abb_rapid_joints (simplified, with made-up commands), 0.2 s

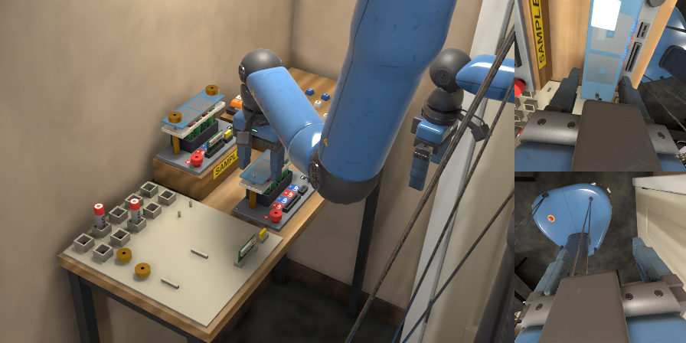R joints 1 -47 129 0 -82 -1, 151 -216 98, 0 0 -100, 0 -100 0, 94. L joints -34 8 88 3 -93 -52, 422 -25 95, 1 -7 -100, -100 -8 -1, 61. Torso joints 833. Base. Camera -169 864 876, 45 -67 -60, -82 -58 3
T_ROB_R: MoveAbsJ [0.6,-46.8,129.0,0.0,-82.1,-0.5], v10, fine, tool0;
T_ROB_R: g_MoveTo 94.0;
T_ROB_L: MoveAbsJ [-33.6,8.0,87.7,2.9,-93.0,-51.8], v10, fine, tool0;
T_ROB_L: g_MoveTo 61.0;
Set_torso [832.8];
Set_base [0.0,0.0,0.0];

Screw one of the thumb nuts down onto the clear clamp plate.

T_ROB_L: MoveAbsJ [-33.6,8.0,88.9,2.9,-94.1,-51.8], v40, fine, tool0;
T_ROB_L: g_MoveTo 66.0;
